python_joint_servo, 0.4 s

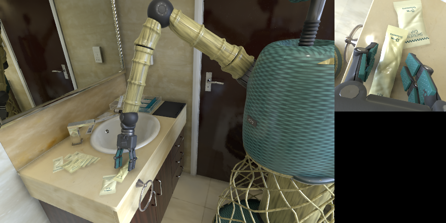R joints 128 10 8 110 -125 13 -120, 736 -133 28, 20 39 -90, 88 -47 0, 58. Torso joints 635. Base. Camera 633 553 634, -15 -88 -45, -98 18 -4
arm.servo_j([2.231, 0.181, 0.142, 1.917, -2.175, 0.235, -2.096])
arm.gripper.move(0.058)
torso.move(0.635)
base.move(0.000, 0.000, 0.000)

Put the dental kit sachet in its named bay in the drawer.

arm.servo_j([2.222, 0.185, 0.145, 1.912, -2.175, 0.230, -2.101])
